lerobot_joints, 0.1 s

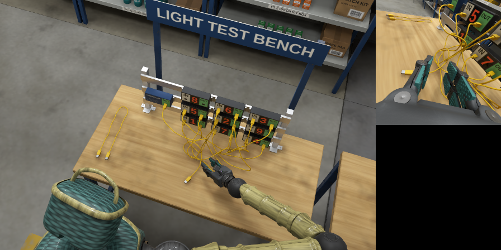R joints 84 80 59 121 -20 6 89, 640 -323 952, 65 56 -51, 66 -75 3, 36. Torso joints 814. Base. Camera -191 -264 2591, 54 4 -84, 11 -99 3
{"j1.pos": 83.8, "j2.pos": 79.7, "j3.pos": 58.8, "j4.pos": 120.9, "j5.pos": -19.6, "j6.pos": 6.4, "j7.pos": 89.0, "grip.pos": 32, "t1.pos": 813.5, "forward.pos": 0.0, "left.pos": 0.0, "turn_left.pos": 0.0}

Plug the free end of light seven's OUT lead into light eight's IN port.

{"j1.pos": 93.5, "j2.pos": 78.0, "j3.pos": 49.0, "j4.pos": 119.7, "j5.pos": -15.3, "j6.pos": 2.1, "j7.pos": 84.8, "grip.pos": 32, "t1.pos": 813.5, "forward.pos": 0.1, "left.pos": 0.0, "turn_left.pos": 0.0}
